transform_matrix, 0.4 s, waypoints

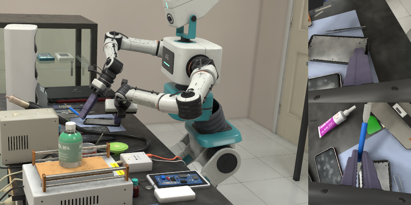R 524 46 38, 54 17 -82, -38 -82 -43, 9. L 379 82 25, 0 -74 -67, -100 1 -1, 0. Base. Camera 663 1941 646, -23 -94 -27, -97 22 5
right matrix: 0.748 -0.378 0.545 0.524 -0.543 -0.821 0.175 0.046 0.381 -0.427 -0.820 0.038; gripper: 0.009
left matrix: -0.013 -1.000 0.000 0.379 -0.672 0.009 -0.741 0.082 0.741 -0.009 -0.672 0.025; gripper: 0.000
base: 0.000 0.000 0.000

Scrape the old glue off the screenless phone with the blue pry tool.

right matrix: 0.760 -0.378 0.528 0.503 -0.536 -0.825 0.181 0.052 0.367 -0.420 -0.830 0.036; gripper: 0.000
left matrix: -0.008 -1.000 -0.007 0.378 -0.685 0.010 -0.728 0.084 0.728 -0.001 -0.685 0.017
